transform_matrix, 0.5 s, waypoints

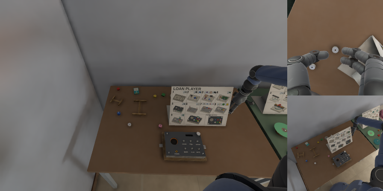R 609 -837 52, 0 0 -100, -36 93 0, 33, tips 0 -29 159, 15 27 160, -15 26 161. Base. Camera 134 -29 924, 66 -15 -74, -23 -97 -1
matrix: -0.931 -0.365 -0.003 0.609 -0.365 0.931 0.004 -0.837 0.001 0.005 -1.000 0.052; gripper: 0.033; thumb: 0.000 -0.029 0.159; index: 0.015 0.027 0.160; middle: -0.015 0.026 0.161
base: 0.000 0.000 0.000

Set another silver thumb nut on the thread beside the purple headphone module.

matrix: -0.930 -0.367 0.000 0.611 -0.367 0.930 0.000 -0.835 0.000 -0.001 -1.000 0.007; thumb: 0.000 -0.028 0.159; middle: -0.015 0.027 0.161
base: 0.000 0.000 0.001
